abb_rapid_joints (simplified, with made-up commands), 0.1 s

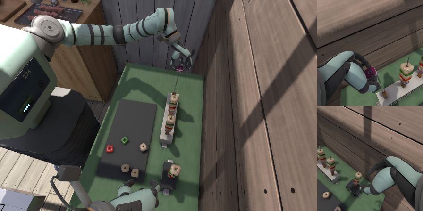R joints 93 80 -59 98 -97 74 -160, 546 -210 373, -8 41 -91, 98 18 0, 19, tips 13 17 104, 13 62 105, 5 36 62. L joints 55 49 -9 91 95 -100 67, 604 246 266, -1 -46 -89, -100 1 0, 14, tips 15 -21 91, 15 -56 92, 5 -38 53. Torso joints 236. Base. Camera 566 -229 751, -4 51 -86, 98 17 6
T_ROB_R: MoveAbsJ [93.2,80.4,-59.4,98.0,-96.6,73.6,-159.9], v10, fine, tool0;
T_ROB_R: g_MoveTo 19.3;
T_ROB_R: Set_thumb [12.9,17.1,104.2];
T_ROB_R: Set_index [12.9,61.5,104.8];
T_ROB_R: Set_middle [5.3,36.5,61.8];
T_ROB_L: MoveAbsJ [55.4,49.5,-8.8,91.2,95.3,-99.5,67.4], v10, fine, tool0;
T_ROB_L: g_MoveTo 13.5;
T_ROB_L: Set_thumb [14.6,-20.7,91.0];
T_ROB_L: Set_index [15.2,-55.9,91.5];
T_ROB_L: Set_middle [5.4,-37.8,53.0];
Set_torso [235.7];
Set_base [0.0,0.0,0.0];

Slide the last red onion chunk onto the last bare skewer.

T_ROB_R: MoveAbsJ [93.2,80.4,-59.4,98.0,-96.7,73.6,-159.9], v10, fine, tool0;
T_ROB_R: g_MoveTo 19.5;
T_ROB_R: Set_thumb [13.0,16.9,104.2];
T_ROB_R: Set_index [13.0,61.1,104.8];
T_ROB_R: Set_middle [5.3,36.4,61.1];
T_ROB_L: MoveAbsJ [55.8,48.9,-9.9,92.3,94.5,-99.4,69.1], v100, fine, tool0;
T_ROB_L: g_MoveTo 0.0;
T_ROB_L: Set_thumb [14.9,-30.7,86.4];
T_ROB_L: Set_index [16.6,-44.5,86.1];
T_ROB_L: Set_middle [5.4,-37.8,52.9];
Set_base [0.0,-0.1,0.0];
